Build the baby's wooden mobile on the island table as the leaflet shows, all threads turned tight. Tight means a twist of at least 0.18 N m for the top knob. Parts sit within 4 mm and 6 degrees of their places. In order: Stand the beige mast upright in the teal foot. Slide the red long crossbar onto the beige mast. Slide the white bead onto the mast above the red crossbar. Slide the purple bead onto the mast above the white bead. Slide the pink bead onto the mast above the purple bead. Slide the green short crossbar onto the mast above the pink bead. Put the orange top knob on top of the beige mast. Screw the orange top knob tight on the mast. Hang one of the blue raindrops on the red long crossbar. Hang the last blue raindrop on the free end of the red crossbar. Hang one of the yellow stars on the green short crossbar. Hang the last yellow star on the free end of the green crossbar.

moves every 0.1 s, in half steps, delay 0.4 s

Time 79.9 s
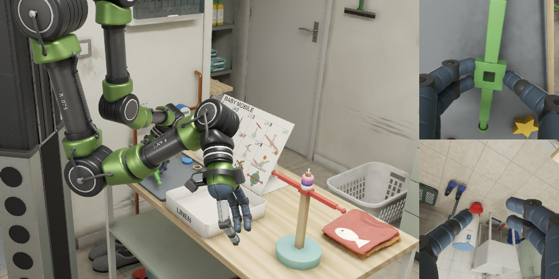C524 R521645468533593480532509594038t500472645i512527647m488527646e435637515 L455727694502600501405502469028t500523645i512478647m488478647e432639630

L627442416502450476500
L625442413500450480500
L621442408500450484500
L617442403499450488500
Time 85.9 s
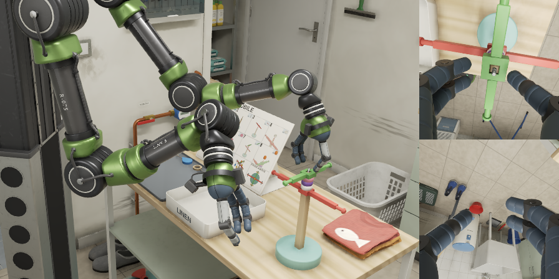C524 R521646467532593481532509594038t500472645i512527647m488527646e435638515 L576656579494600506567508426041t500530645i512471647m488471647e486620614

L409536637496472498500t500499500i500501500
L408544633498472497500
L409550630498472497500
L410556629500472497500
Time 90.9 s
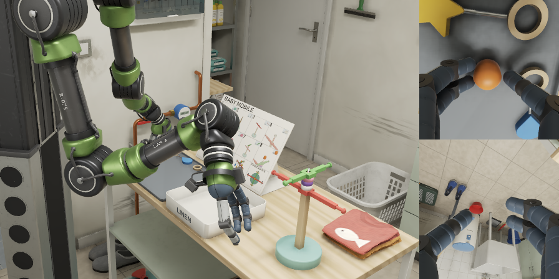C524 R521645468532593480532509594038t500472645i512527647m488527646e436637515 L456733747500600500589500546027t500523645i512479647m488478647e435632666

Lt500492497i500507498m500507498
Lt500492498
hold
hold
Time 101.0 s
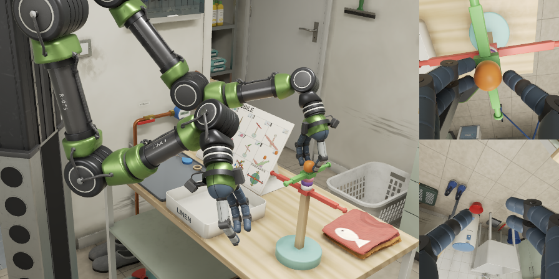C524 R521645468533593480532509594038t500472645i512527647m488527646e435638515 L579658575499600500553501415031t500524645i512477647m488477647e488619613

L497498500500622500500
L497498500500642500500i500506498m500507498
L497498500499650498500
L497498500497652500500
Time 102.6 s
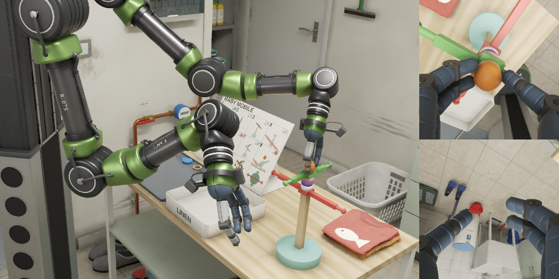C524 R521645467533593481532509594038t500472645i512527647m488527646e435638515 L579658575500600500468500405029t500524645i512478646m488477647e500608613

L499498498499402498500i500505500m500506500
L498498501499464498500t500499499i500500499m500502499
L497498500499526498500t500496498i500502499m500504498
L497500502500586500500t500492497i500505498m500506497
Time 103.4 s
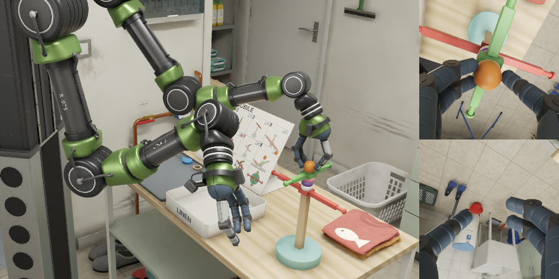C524 R521645467533593481532509594038t500472645i512527647m488527646e435637515 L579658575500600500578500437026t500522645i512479646m488479647e485621612

L497496500498648501500
L496496498498628501500
L494496499498598501500t500495499i500504499m500505499
L494496499498536501500t500498500i500501500m500502500
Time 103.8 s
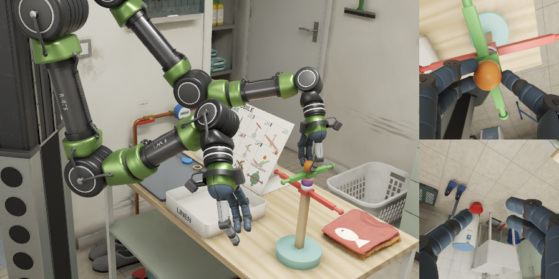C524 R521645468533593480532509594038t500472645i512527647m488527646e435637515 L579658575501600501501501400025t500521645i512480646m488479646e496612613

L497496502500474500500t500501500i500499500m500499500
L498498504501414502500t500502500i500498500m500498500
L498498504500378500500t500502500i500497500m500497500
L497498502500358500500
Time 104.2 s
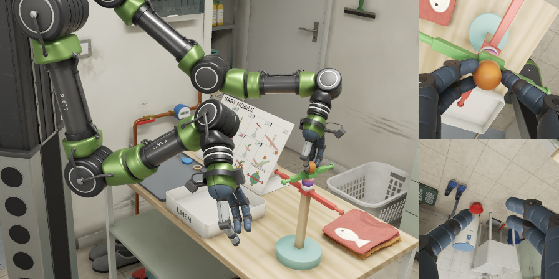C524 R521645467533593480532509594038t500472645i512527647m488527646e435638515 L579658574500600500440500420025t500521645i512480646m488479646e505602611

L498498501499352498500
L497498500499350498500t500501500i500498500
L497498500499352498500t500497500i500505500m500505500
L497498500499372498500t500496500
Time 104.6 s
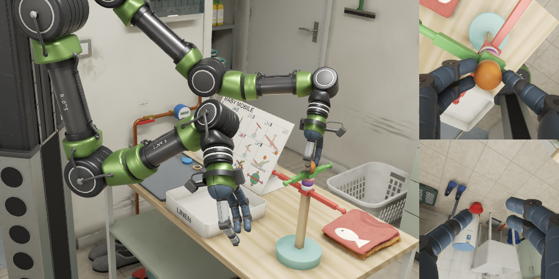C524 R521645467533593481532509594038t500472645i512527647m488527646e435638515 L579658575500600500468500405029t500523645i512478647m488477647e500608613

L500498500499402498500m500505500
L498498501499464498500t500499499i500501499m500501499
L497500500499526498500t500496498i500502498m500504498
L496500501500586500500t500492497i500505498m500506497
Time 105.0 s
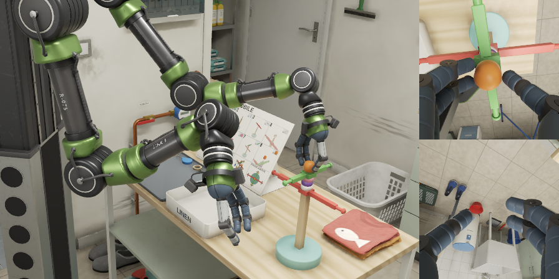C524 R521645468533593481532509594038t500472645i512527647m488527646e435638515 L579658575500600500561501421028t500523645i512478647m488478647e486621613

L498498501500622500500m500506498
L497498500500642500500
L497498500497650500500
L497498500497652500500
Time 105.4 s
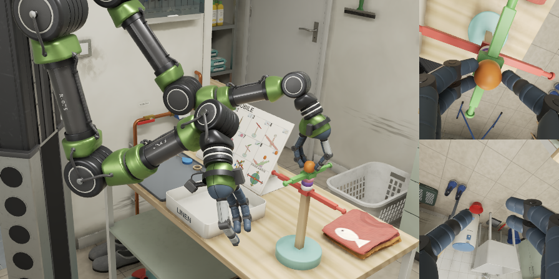C524 R521645467533593481532509594038t500472645i512527647m488527646e435637515 L579658575500600500578500437026t500522645i512480646m488479646e485621612

L497498500498648501500
L496496498498628501500
L494496499498602501500
L494496499498564501500
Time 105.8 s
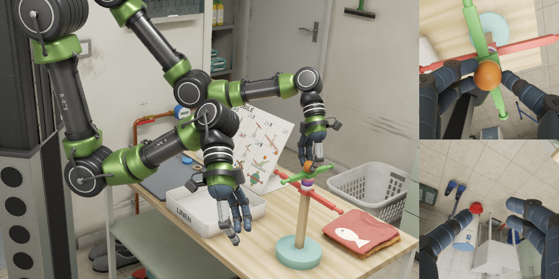C524 R521645468533593480532509594038t500472645i512527647m488527646e435637515 L579658575500600501502501400024t500521644i512480646m488479646e496612613

hold
L497496502500510500500
hold
hold
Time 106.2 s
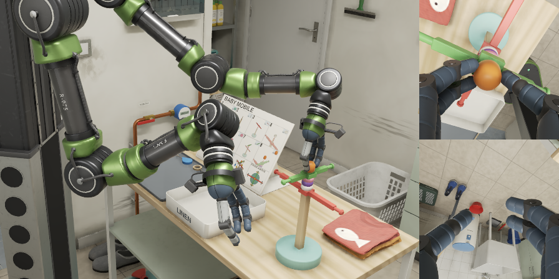C524 R521645467533593480532509594038t500472645i512527647m488527646e435638515 L578658575500600500439500421024t500521644i512480646m488479646e505602611

hold
L498498501500472500500t500495499i500504499m500505499
L498498501502442499500t500498500i500501500m500502500
L500498503502402499500t500501500i500499500m500499500
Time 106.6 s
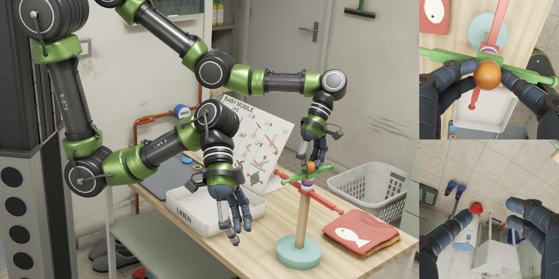C524 R521645468533593481532509594038t500472645i512527647m488527646e435638515 L578658575500600500429499430024t500521644i512480646m488479646e507599610

L498498504502374499500t500502500i500498500m500498500
L497498502500356500500i500498500m500498500
L496498501499350498500i500498500
L497498500499350498500t500501500
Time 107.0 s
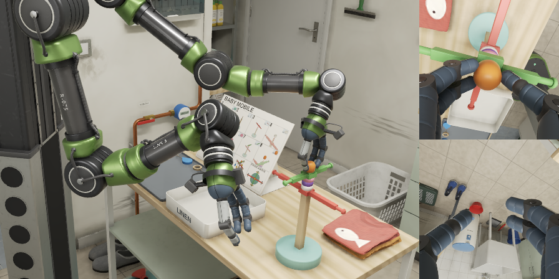C524 R521645467532593481532509594038t500472645i512527647m488527646e435638515 L579658575500600500438500421025t500521645i512480646m488479646e505602611

L498498501499354498500t500497500i500504500m500504500
L498498501498372497500t500497501m500505500
L497498500498402497500
L497498500499464498500t500499500i500500499m500501500
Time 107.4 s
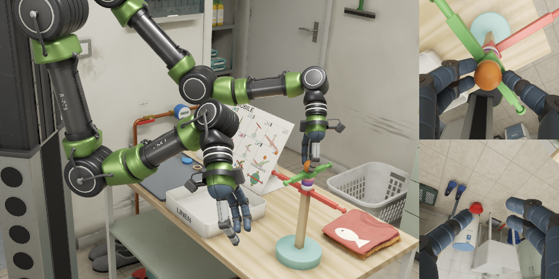C524 R521645468533593480532509594038t500472645i512527647m488527646e435638515 L579658575499600501523501403029t500523645i512478646m488477646e491617614

L497498500500526500500t500495498i500501499m500503498
L498498501501586502500t500492497i500504499m500506498
L498498501500622500500i500505499
L497498500500644500500t500493497i500506498m500507498
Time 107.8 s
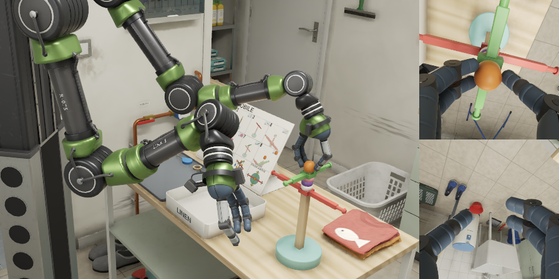C524 R521645467533593481532509594038t500472645i512527647m488527646e435637515 L579658575500600500578500437026t500523646i512480646m488479647e485621613

L497498500497650500500t500493498i500506499
L496498498497652500500
L497496500497648502500m500507498
L494496499498628501500
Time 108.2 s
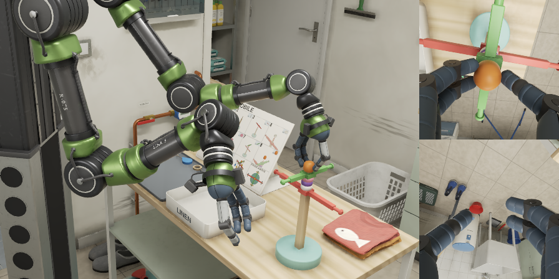C524 R521645468533593481532509594038t500472645i512527647m488527646e435637515 L579658575499600501554501416025t500521645i512480646m488479646e488619613

L494496499498598501500t500494498i500504499m500505499
L494496499498536501500t500498500i500501500m500502500
L498496501500474500500t500501500i500499500m500499500
L500498503500414500500t500502500i500498500m500498500
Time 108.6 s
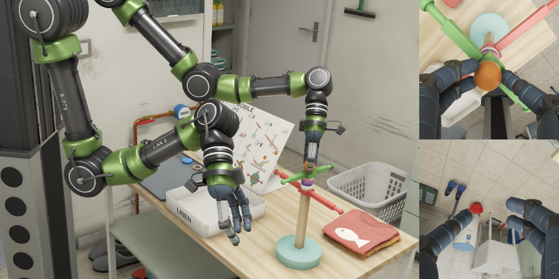C524 R521645468533593480532509594038t500472645i512527647m488527646e435638515 L579658575501600501469501405024t500521645i512481646m488479646e500609613

L500498503500378500500t500503500i500497500m500497500
L497498502499358498500
L497498502499350498500t500501500i500497500
L497498500499348498500t500501500
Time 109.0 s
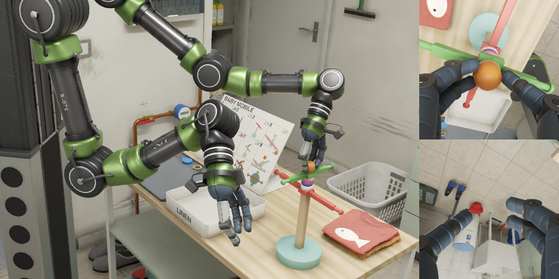C524 R521646467532593481532509594038t500472645i512527647m488527646e435638515 L578658575500600500439500421026t500522645i512480647m488478647e505602611

L498498501499352498500t500496500i500504500m500505500
L499498498499372498500
L497498500499404498500t500496500i500505500m500505500
L497498500499464498500t500499500i500501500m500501500
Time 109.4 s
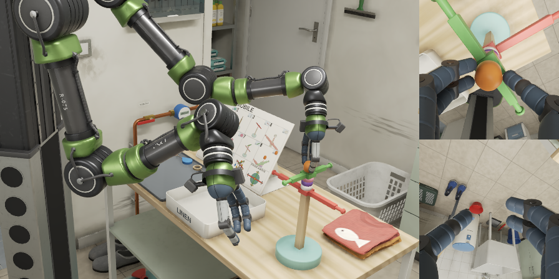C524 R521645468533593480532509594038t500472645i512527647m488527646e435638515 L579658575500600501523501403032t500525645i512477647m488476647e491617614

L497500500499526498500t500496498i500502499m500504498
L498500501500586500500t500492497i500504498m500506497
L498498501500622500500i500505498m500506498
L497498500500642500500t500492498i500506498m500507498
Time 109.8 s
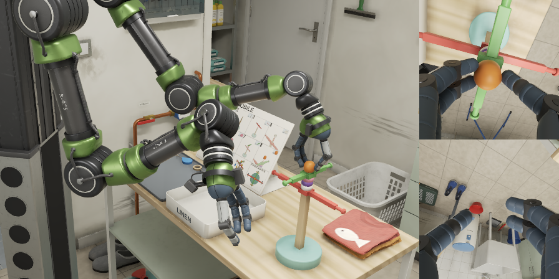C524 R521645467533593481532509594038t500472645i512527647m488527646e435637515 L579658575499600500578501437026t500522646i512480647m488478647e485621612

L497498500498650501500t500493498
L497498500498652501500
L496496501498648501500
L494496499497628500500
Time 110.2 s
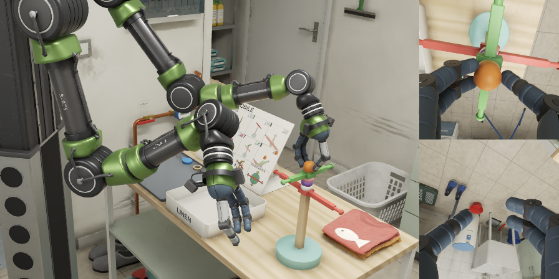C524 R521645468533593481532509594038t500472645i512527647m488527646e435637515 L579658575499600501554501416025t500521645i512480646m488479646e488619613

L494496499497598500500t500495499i500504499m500505499
L497496500498536501500t500498500i500501500m500502500
L498496501500474500500t500501500i500499500m500499500
L500498503500414500500t500502500i500498500m500498500
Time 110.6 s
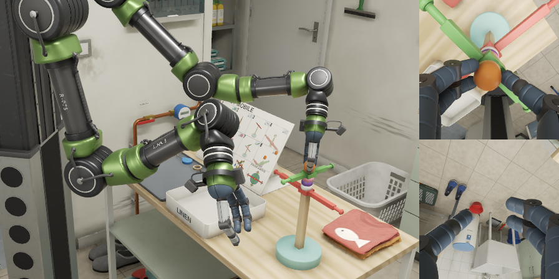C524 R521645468533593480532509594038t500472645i512527647m488527646e435638515 L579658575500600501460501409024t500521645i512480646m488479646e503605612

L498498504500378500500t500502500i500497500m500497500
L497498502500358500500
L497498502499352498500
L497498500499350498500
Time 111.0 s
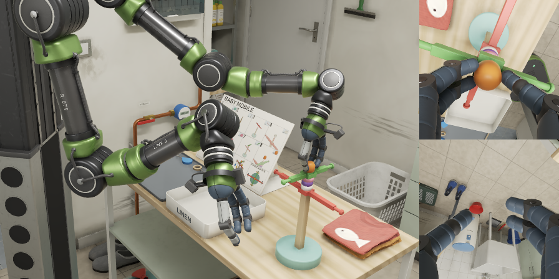C524 R521645467532593481532509594038t500472645i512527647m488527646e435638515 L579658575500600500440500420026t500522645i512480646m488478647e505602611

L498498501499352498500t500497500i500504500m500505500
L500498500499372498500t500496500i500505500
L499498498499402498500t500496500m500505500
L497498500499464498500t500499499i500500499m500502499
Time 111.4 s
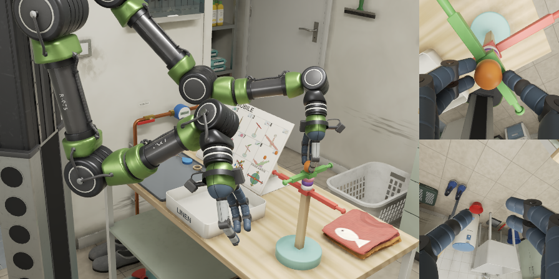C524 R521645468533593480532509594038t500472645i512527647m488527646e435638515 L579658575499600501522501403031t500524645i512477646m488476647e491617614

L497500500499526498500t500495498i500502499m500505498
L497500502500586500500t500492497i500504498m500507497
L498498501500622500500i500505499m500506498
L497498500500642500500i500505499m500507498
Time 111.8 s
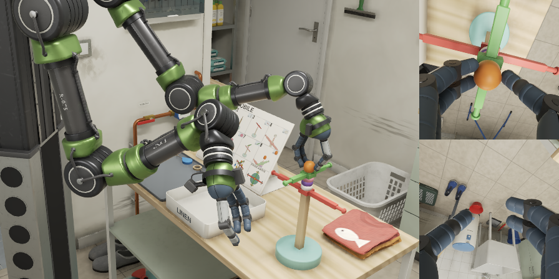C524 R521645467533593481532509594038t500472645i512527647m488527646e435637515 L579658575499600500578501437026t500522645i512480647m488478647e485621612

L497498500499650498500
L496498498497652500500
L497498500498648501500
L494496499498628501500
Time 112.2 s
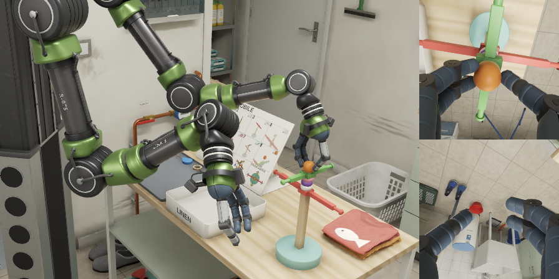C524 R521645468533593481532509594038t500472645i512527647m488527646e435637515 L579658575499600501554501416024t500521644i512480646m488479646e488619613

L494496499498602501500
L494496499498564501500
hold
hold
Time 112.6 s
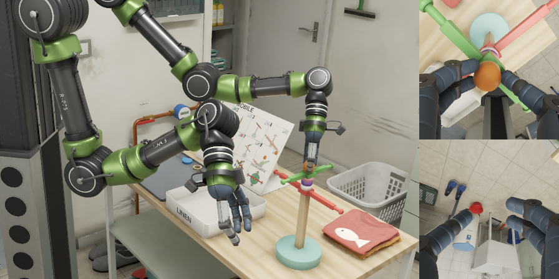C524 R521645468533593480532509594038t500472645i512527647m488527646e435637515 L579658575500600501469501405024t500521644i512481646m488479646e500609613

hold
hold
hold
hold
